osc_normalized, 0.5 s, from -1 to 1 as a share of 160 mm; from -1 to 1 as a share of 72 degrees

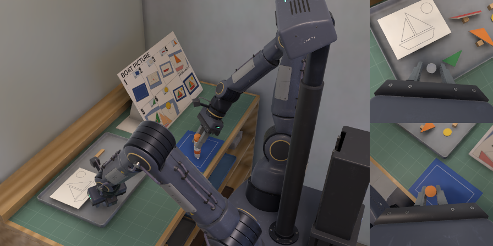R 363 -215 68, 33 39 -86, 71 -70 -5, 23. L 530 135 21, 40 -26 -88, -54 -84 0, 45. Base. Camera -155 877 1053, 37 -71 -60, -89 -45 -1

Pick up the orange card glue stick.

[0.090, -0.106, 0.000, 0.000, 0.000, 0.000, 0.98, -0.044, 0.015, 0.170, -0.007, -0.002, -0.006, 0.19, 0.000, 0.000, 0.000]
